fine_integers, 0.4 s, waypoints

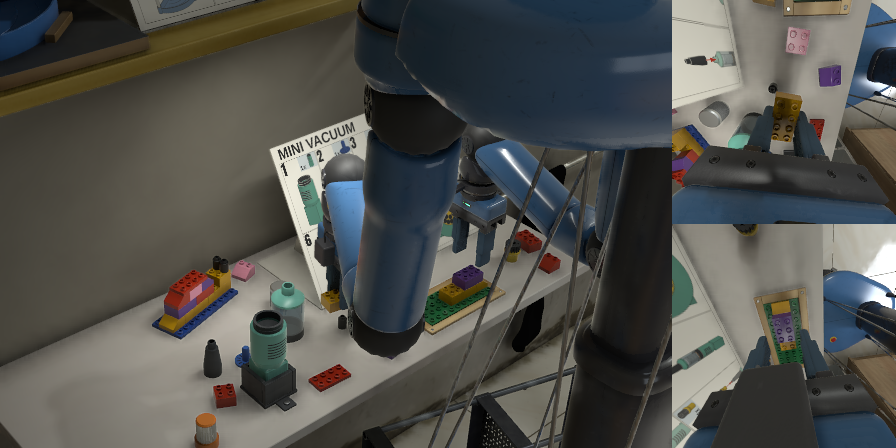R 370 -260 91, 0 0 -100, -100 1 0, 44. L 420 1 91, 0 0 -100, -98 21 0, 30. Base. Camera -610 964 1132, 62 -57 -54, -66 -75 3
37001,-26023,9102,22129,-22275,37,4436,41968,96,9102,-19687,24472,-54,3035,0,0,0

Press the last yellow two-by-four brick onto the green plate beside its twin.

36980,-26107,9070,22148,-22290,12,4436,41960,34,9148,-19673,24462,-38,1835,-1368,-4753,506
